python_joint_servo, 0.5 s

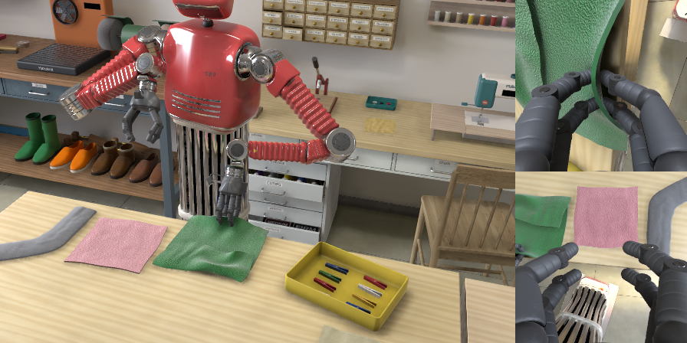R joints 62 21 -64 141 44 -115 163, 380 -20 281, 54 19 -82, 34 -94 0, 49, tips 18 -33 146, 18 32 147, -18 33 147, -18 -33 147. L joints 4 58 -43 138 18 -85 73, 333 276 36, 40 8 -91, -89 -18 -41, 0, tips 18 4 147, 18 -12 147, -18 -6 147, -18 5 147. Torso joints 558. Camera 1613 1100 1074, -76 -43 -49, -50 87 2
right.servo_j([1.086, 0.363, -1.110, 2.454, 0.770, -2.009, 2.843])
right.gripper.move(0.049)
right.move_thumb(0.018, -0.033, 0.146)
right.move_index(0.018, 0.032, 0.147)
right.move_middle(-0.018, 0.033, 0.147)
right.move_ring(-0.018, -0.033, 0.147)
left.servo_j([0.074, 1.011, -0.746, 2.405, 0.317, -1.479, 1.271])
left.gripper.move(0.000)
left.move_thumb(0.018, 0.004, 0.147)
left.move_index(0.018, -0.012, 0.147)
left.move_middle(-0.018, -0.006, 0.147)
left.move_ring(-0.018, 0.005, 0.147)
torso.move(0.558)

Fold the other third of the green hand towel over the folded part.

right.move_index(0.018, 0.033, 0.147)
right.move_middle(-0.018, 0.033, 0.146)
left.servo_j([0.372, 0.936, -0.630, 2.230, 0.887, -1.733, 1.083])
left.move_thumb(0.018, -0.027, 0.127)
left.move_index(0.018, 0.030, 0.119)
left.move_middle(-0.018, 0.035, 0.116)
left.move_ring(-0.018, -0.034, 0.118)
